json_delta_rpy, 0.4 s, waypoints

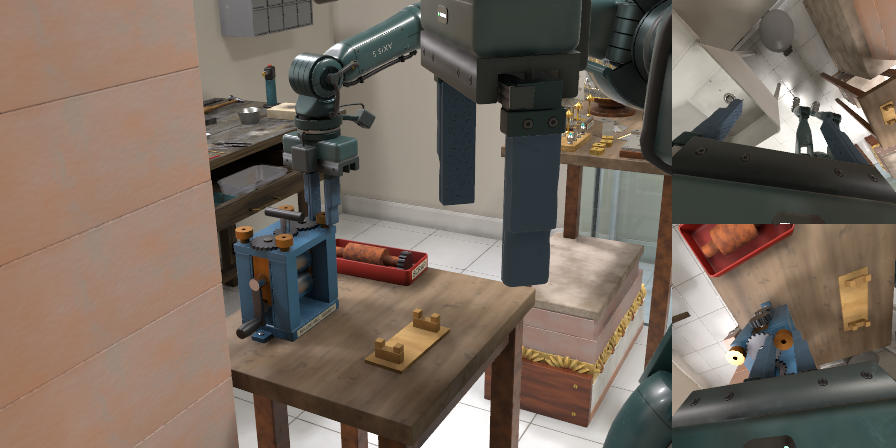R 477 -353 162, 0 0 -100, -67 74 0, 24. L 455 382 414, 0 0 -100, 0 -100 0, 110. Base. Camera 577 769 561, -10 -93 -35, -99 12 -4

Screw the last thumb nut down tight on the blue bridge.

{"right": {"position": {"x": 0.2, "y": 0.2, "z": 0.6}, "rotation": {"roll": 0.0, "pitch": 0.0, "yaw": -44.7}, "grip": 0.00}, "left": {"position": {"x": 0.0, "y": 0.1, "z": 0.1}}, "base": {"forward": -0.1, "left": 0.0, "turn_left": 0.0}}
